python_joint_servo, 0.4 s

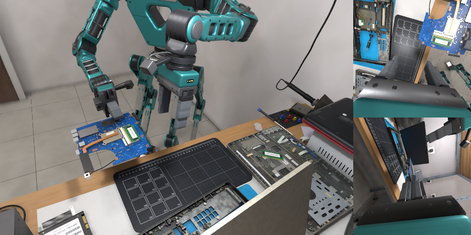R joints 38 16 -57 79 -133 1 -94, 592 64 857, 68 73 -2, 6 -3 100, 4. L joints 87 28 -71 52 -105 91 -17, 642 251 952, 20 -4 -98, -63 -77 -9, 69. Torso joints 135. Camera 1094 399 1319, -75 -23 -62, -31 95 4
right.servo_j([0.663, 0.285, -0.991, 1.372, -2.318, 0.017, -1.642])
right.gripper.move(0.004)
left.servo_j([1.523, 0.487, -1.232, 0.913, -1.841, 1.592, -0.301])
left.gripper.move(0.069)
torso.move(0.135)

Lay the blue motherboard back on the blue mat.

right.servo_j([0.733, 0.194, -0.928, 1.330, -2.305, 0.104, -1.631])
right.gripper.move(0.000)
left.servo_j([1.519, 0.539, -1.226, 1.017, -1.883, 1.590, -0.002])
left.gripper.move(0.064)
